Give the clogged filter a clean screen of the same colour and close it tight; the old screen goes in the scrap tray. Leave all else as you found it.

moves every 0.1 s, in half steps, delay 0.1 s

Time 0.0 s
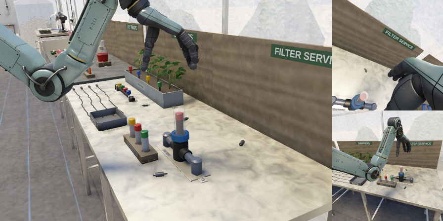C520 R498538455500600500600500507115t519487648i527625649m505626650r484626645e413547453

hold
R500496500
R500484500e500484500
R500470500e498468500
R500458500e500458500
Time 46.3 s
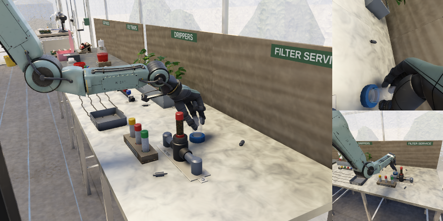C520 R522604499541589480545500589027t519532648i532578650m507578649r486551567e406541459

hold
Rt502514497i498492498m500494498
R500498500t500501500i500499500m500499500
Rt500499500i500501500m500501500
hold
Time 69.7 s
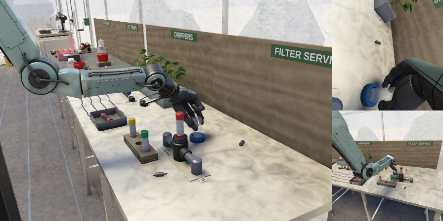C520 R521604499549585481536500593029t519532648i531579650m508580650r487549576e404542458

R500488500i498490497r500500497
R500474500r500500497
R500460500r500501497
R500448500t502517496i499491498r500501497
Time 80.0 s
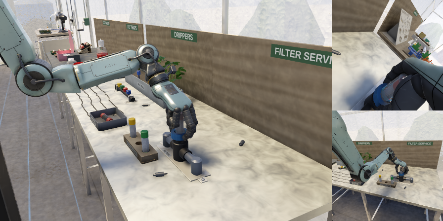C520 R505595462500600500546500411051t519520649i531590650m508590650r486552567e405541460

R500502500500582502500t501524495i499489498
R500502500500582500500
R498500500500582500500
R498500500500574502500t502525495m500488497
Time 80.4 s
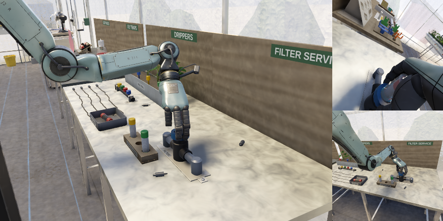C520 R505595462501600500492500400051t519520649i531590650m508591650r486552567e423531467

R500500500500558502500
R500500500500540502500
hold
hold
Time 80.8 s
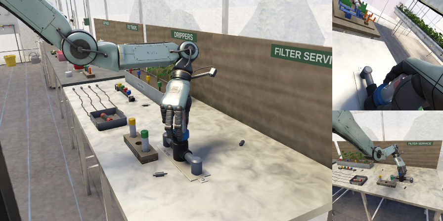C520 R505595462500600500455500411051t519520649i531590650m508591650r486552567e434523468

R498500500500500500500
hold
hold
R500500500500502500500t501514498i499494499m500493498
R500500500500506500500t500501500i500499500m500499500
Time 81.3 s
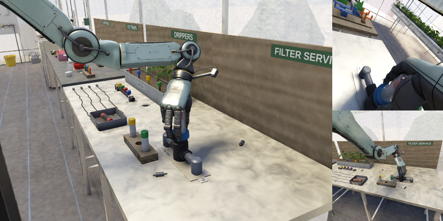C520 R505595462500600500454500411051t519520649i531590650m509591650r486552567e434523468

Rt500499500i500501500m500501500
R500500500500496500500
R500500500500482500500t500500499i500501500m500501500
R500500500500468500500t500499500i500501500m500501500
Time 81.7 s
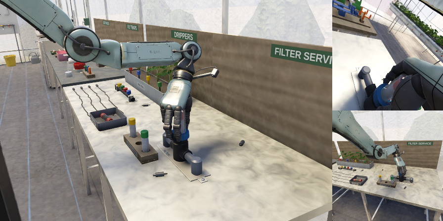C520 R505595462500600500455500411055t519518649i531591650m509592650r486552567e433524468

R498500500500450500500t500496500i500504500m500504500
R498500500500434498500t500495501i499507500m500505500r500498505
R498502500500424498500t500498500i499505500r500496508
R500500500500418500500i500502500r500497508
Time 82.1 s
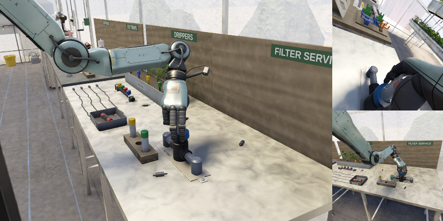C520 R505595462500600500496500400064t519514649i531597650m509597650r487551570e418535465

R500500500500416500500r500499506
R500500498500416498500t500501500i500499500r500500504
R500500498500420498500r500500503
R500500500502426498500
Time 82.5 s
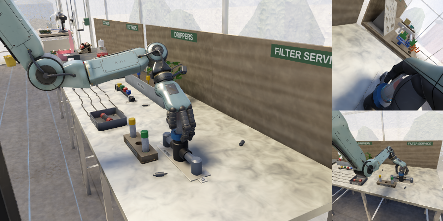C520 R505595462499600500556500417064t519515649i531597650m509598650r487548578e401543458

R500500500502430498500m500499500
R500500500502434498500
R500500500502436498500
R500500500502438498500
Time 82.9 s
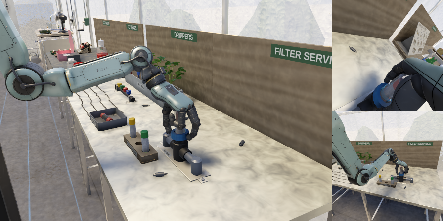C520 R505595462499600500593500462063t519515649i531597650m509597650r487548580e391546453

R502500500502442498500
R502500500500444500500
R500500500500444500500
R500500500502444500500
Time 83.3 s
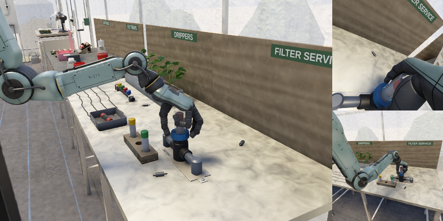C520 R505595462500600499600500501063t519515649i531597650m509597650r487548580e390547450

R500502498502444500500
R502500498502444500500
R502500500502442500500
R500500500500438500500
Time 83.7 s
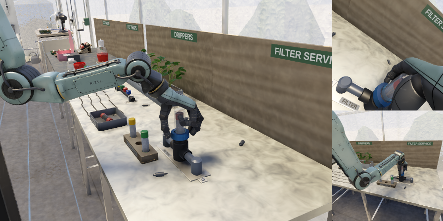C520 R505595462500600500590500543063t519515649i531597650m509597650r487548580e395546447

R500500500500434502500
R500500500500432502500
R500500498500426500500
R500500498500422500500
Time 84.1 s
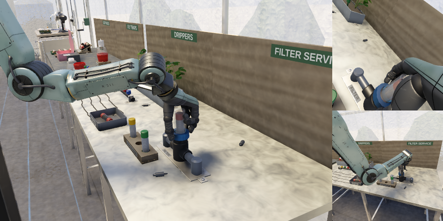C520 R505595462501600500551500586063t519515649i531597650m509597650r487548580e408541444

R502500500500420502500
R500500500500418502500
R500498500500418502500
R500498500498420502500
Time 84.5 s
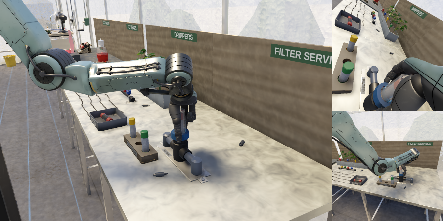C520 R505595462501600501492499600063t519515649i531597650m509597650r487548580e427530442

R500500500498424502500
R500500500498430502500
R500498500498436500500
R498498502498446500500
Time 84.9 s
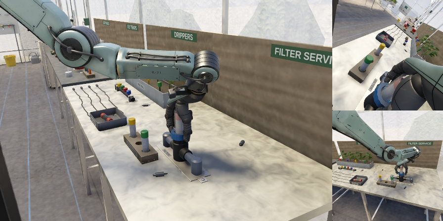C520 R505595462501600500441500581063t519515649i531597650m509597650r487548580e444516444

R498498500498460502500
R500498500500480502500
R500498498500496500500
hold
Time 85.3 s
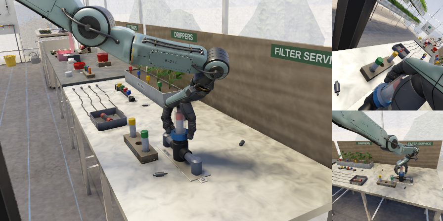C520 R505595462500600500427499569063t519515649i531597650m509597650r487548580e450509447

R500500500
hold
hold
hold
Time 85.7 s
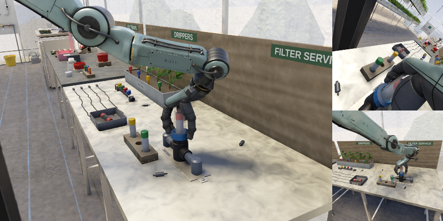C520 R505595462500600500427500569063t519515649i531597650m509597650r487548580e450509447

Rt500501500i500499500m500498500
Rt500504500i500495500m500495500
Rt500505500m500494500
Rt500505500i500495500m500494500
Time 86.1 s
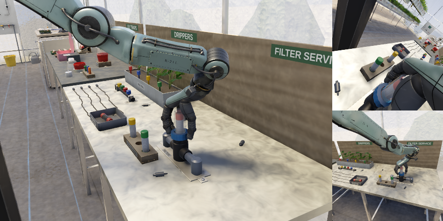C520 R505595462500600500428500569056t519518649i531593650m509593650r487548580e450509447

Rt500499500i500495500m500499500
Rt501511499i499494499m499494498r500500499
Rt502526495i499488498m499487496r500500497
Rt503540490i498482496m499481494r500500496
Ri498482496r500500496
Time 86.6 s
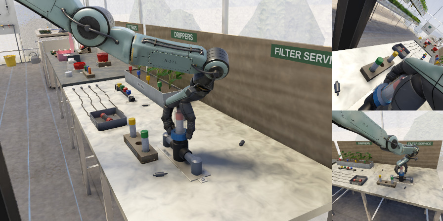C520 R505595462500600500428500569051t519521648i531591650m508590650r487548577e450509447

R500500500500514500500t504538490i498480496m500480494r500500497
R500500500500534500500t503535490i498481496m500481494r500500497
R500500500500550500500t503532492i498483497m500483495r500501497
R500500498500560500500t502528494i498485497m499485496r500501497
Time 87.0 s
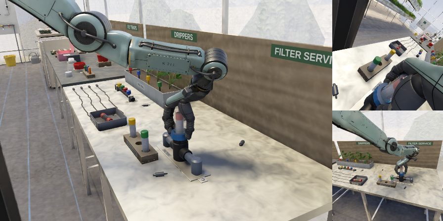C520 R505595462500600500440500580050t519521649i531591650m508590650r487549573e443517444

R500500498502568500500t502525495i499486498m500486497r500501497
R500500498502572498500t501523496i499488498m500488497r500501497
R500500500500576498500t501520496i499489498m500489497r500501497
R500502500500580500500t501518497r500501498
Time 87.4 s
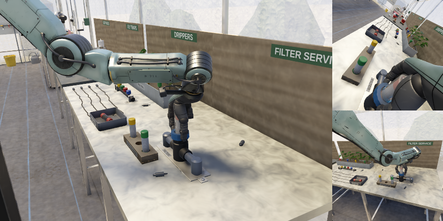C520 R505595462500600500489500599051t519521649i532591650m508591650r486550569e426531442

R500502500502582500500r500501499
R500500498500582498500t502521496i498489498
R500500498500580498500t502524495i498488498m500488497
R500502498500576500500t502525495i498487498m500487497
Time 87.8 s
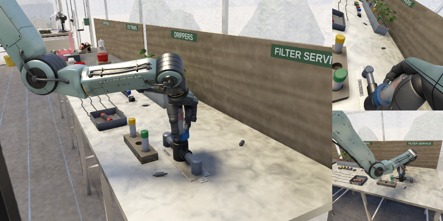C520 R505595462500600500549501587051t519520649i531591650m508590650r486551567e407542444

R500500500500572500500t502527494i498486497m499486496
R500500500500566498500
R500500500500562498500
R500500500500560500500
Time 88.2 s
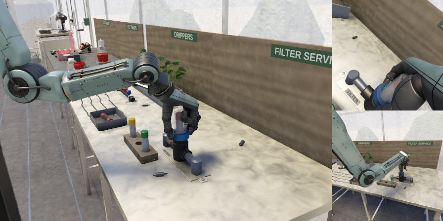C520 R505595462500600500587500549051t520521649i531591650m508590650r486551567e394546447

R500500500500558500500m500486496
R500500500500556498500
R500500500500556498500
R500500500500556500500
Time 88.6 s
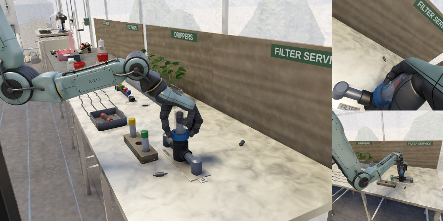C520 R505595462500600500600500507051t520521649i531591650m508590650r486551567e389547450

R500500500500556500500
R500500500500558500500
R500500500500560500500
R500500500498562500500
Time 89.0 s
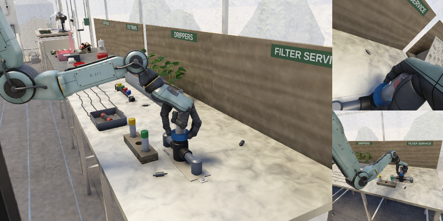C520 R505595462500600501591500458051t520520649i531591650m508590650r486551567e392546453

R500500500498566500500
R500502500500570500500t501528494
R500502500500572500500
R500500500500576500500
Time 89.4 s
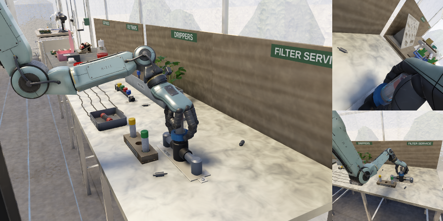C520 R505595462501600500557500418051t519521649i531590650m508590650r486551567e402543459

R500502500500580502500
R500502498500582502500
R500502500500582502500
R500502500500582502500
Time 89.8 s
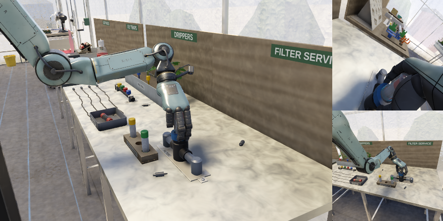C520 R505595462501600500499500400050t519521649i531590650m508590650r486551567e419534466

R500500498500574502500
R500500498500558502500
R500500500500538502500
hold
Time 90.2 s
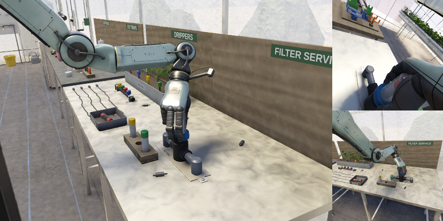C520 R505595462500600500458500409051t519521649i531590650m508590650r486551567e433523468

hold
R500500498500500500500
hold
hold
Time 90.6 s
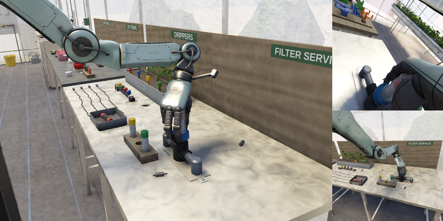C520 R505595462500600500454500411050t519521649i531590650m508590650r486551567e434523468

R500500500500502500500t501514498i499493499m500493498
R500500500500506500500t500499500i500499500m500499500
Ri500501500m500501500
R500500500500498500500
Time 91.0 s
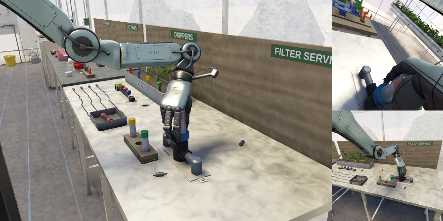C520 R505595462500600500452500412054t518518649i531591650m508591650r486551567e435522468

R500500500500482500500t500501500i500501500m500501500
R500500500500466500500t501500500i500501500m500501500
R498500500500450500500t500496500i500505500m500505500r500500501
R498500500500434498500t500495500m500507500r500498506
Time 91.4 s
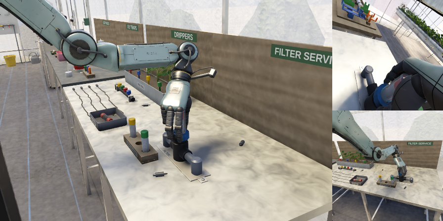C520 R505595462500600500469500405056t519518649i531593650m508593650r486551568e427528467

R498502500500424498500t500497500m500504500r500499506
R500502500500418498500t501500500r500499507
R500500500500416498500r500499506
R500500500500418498500m500499500r500499505
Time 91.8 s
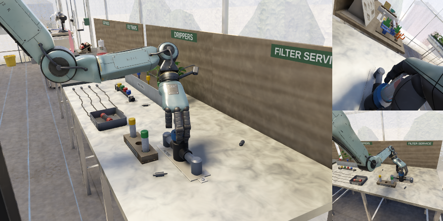C520 R505595462500600500535501406064t519515649i531597650m508598650r487549577e409540462

R500500500500422498500
R500500500500426498500
R500500500500430498500
R500500498500434498500
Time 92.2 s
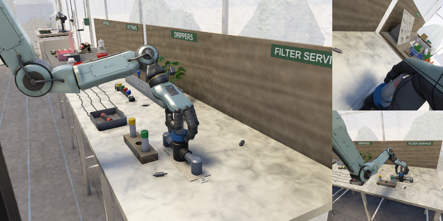C520 R505595462499600500576500435063t519515649i531597650m508597650r487549579e395545455

R500500500502436500500
R500502500502440500500
R502500500502442498500
R500500500502444500500
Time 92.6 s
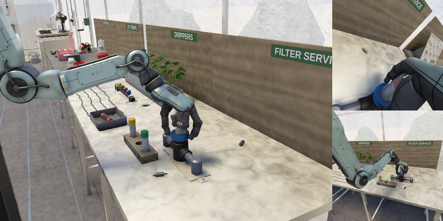C520 R505596462500600499599500483063t519515649i531597650m508597650r487549579e390547451

R500500500502446500500
R500500500502446500500
R500500498500444500500
R502500498500442500500
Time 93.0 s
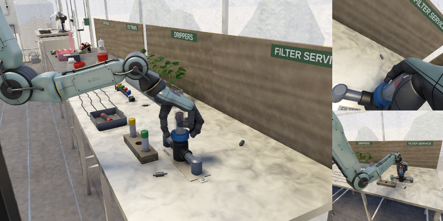C520 R505595462500600499597500526063t519515649i531597650m508597650r487549579e391546449

R500502500502442500500
R502500500502440500500
R500500498500434500500
R500498498500430500500
